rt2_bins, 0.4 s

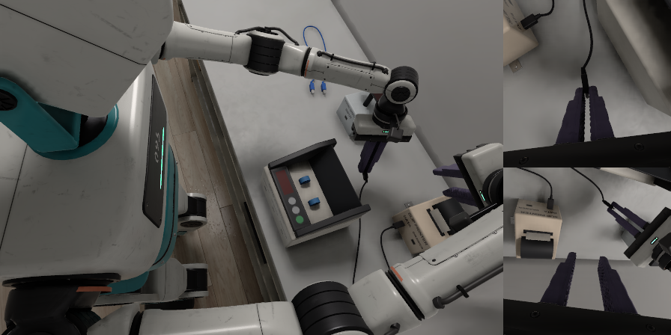R 674 -21 280, 23 42 -88, -37 87 31, 35. L 622 103 80, 4 -29 -96, -99 12 -7, 8. Base. Camera 241 -201 797, 9 40 -91, 99 -8 6

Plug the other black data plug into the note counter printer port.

0 128 128 128 128 128 128 186 143 111 155 89 91 113 255 128 128 128
